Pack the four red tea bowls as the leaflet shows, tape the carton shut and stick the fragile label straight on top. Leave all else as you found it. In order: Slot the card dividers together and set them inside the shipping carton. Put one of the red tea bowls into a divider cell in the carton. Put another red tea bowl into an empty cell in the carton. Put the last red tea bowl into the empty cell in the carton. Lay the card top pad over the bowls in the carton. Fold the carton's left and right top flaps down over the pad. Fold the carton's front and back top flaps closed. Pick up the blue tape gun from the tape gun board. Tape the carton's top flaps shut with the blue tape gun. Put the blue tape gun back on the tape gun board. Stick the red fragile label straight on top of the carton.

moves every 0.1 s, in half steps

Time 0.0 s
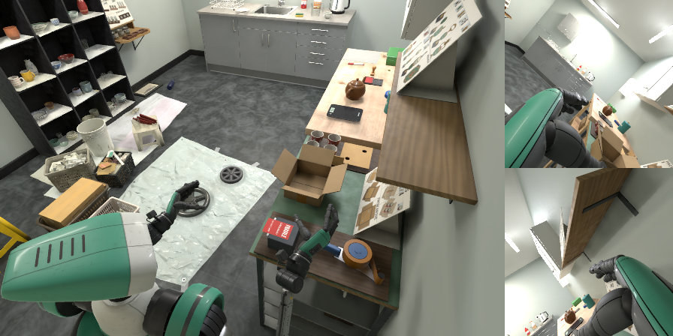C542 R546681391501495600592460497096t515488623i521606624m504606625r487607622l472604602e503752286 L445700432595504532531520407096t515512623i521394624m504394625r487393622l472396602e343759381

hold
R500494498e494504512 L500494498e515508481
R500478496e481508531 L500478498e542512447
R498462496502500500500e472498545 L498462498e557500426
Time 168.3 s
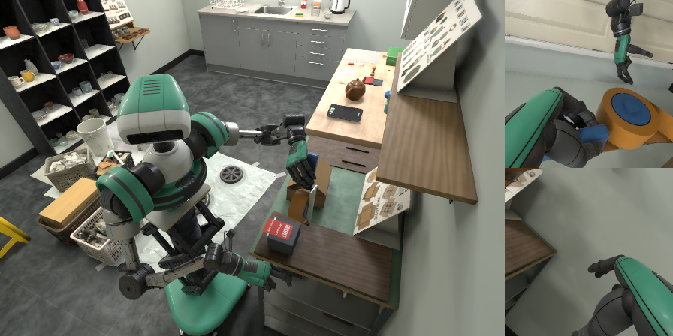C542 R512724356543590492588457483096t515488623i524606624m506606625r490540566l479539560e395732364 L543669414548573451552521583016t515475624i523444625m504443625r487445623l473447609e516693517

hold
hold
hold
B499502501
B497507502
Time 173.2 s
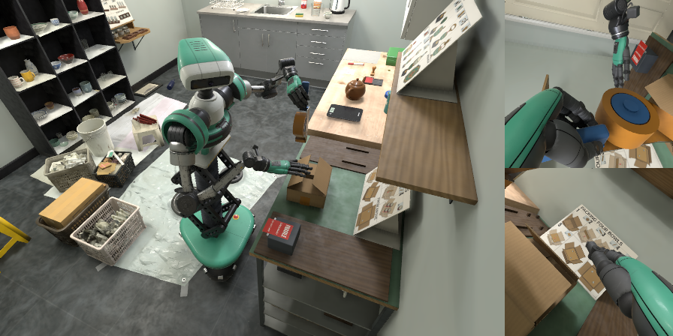C542 R537724477543590501590457501029t558603575i526640601m504653602r482641602l460622586e411734460 L556669540557573462535520591016t516474624i521444626m504443626r488444622l473448609e503693642

R500448602499488476500r500504496
R514456621t501500500
R518458625t501500499r500502498l500501499 Lt503463485i498525487r500506497l503501499
R518458621501490476500t501500499r500503497
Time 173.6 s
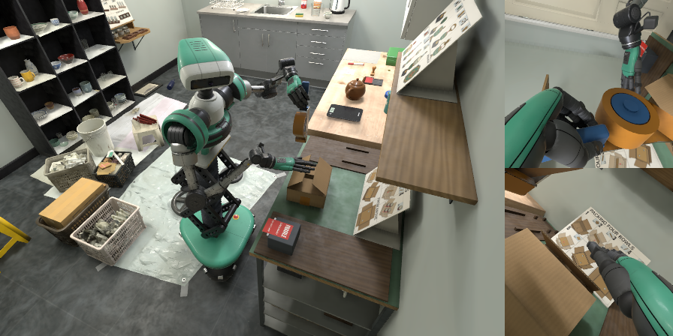C542 R545731491543590501590457502029t557603575i526640601m504653602r482643600l460623585e419738470 L556669540557573462535520591016t515474624i521444626m504443625r488445622l473447609e503693642

R518460617503490476500t501500499l500501499e607478530
R518468609t499501500r500502498e606462496 Ll501500500
R519478591505488478500r500500499e603458486 L426476493
R515488575r500500499l500500499e593460485 L417486459501516482500
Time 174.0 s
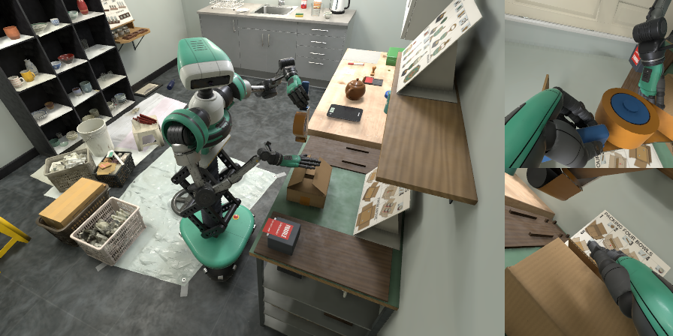C542 R554742506544590501590456502028t557604574i526640601m504653602r482646597l460624584e426737474 L556669540557573462535520591016t515474624i521444626m504443626r487445622l473447609e503693643

R508486560e580468495 L411488419503518482500
R498480548507490478500r500501498e568474504 L406486391503520482500
R490474546r500502497l500501499 L402484384503520482500
R488468548i501501498 L400482386503518482500
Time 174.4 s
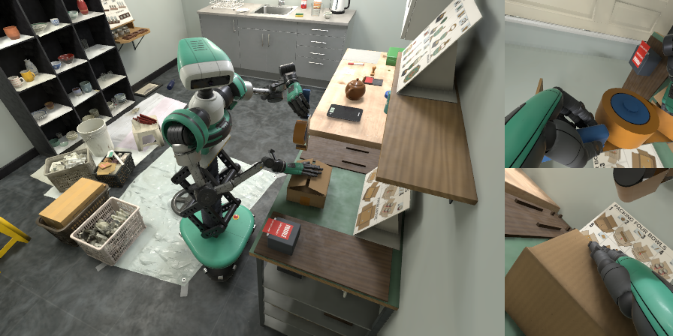C542 R558756508544590500590456502029t556604574i526643598m504653602r483643601l460622586e426737474 L555671522557574464536516592016t515474624i521444626m504443626r487444622l473446609e513692627

R490464548509488478500i501501498r500503497 L396480388501518484500
R490450548i501501498l499501498 L394478390499520484500
Ri501501497r499501498 L392476392499520486500
Ri501500498r499500499 L392474392
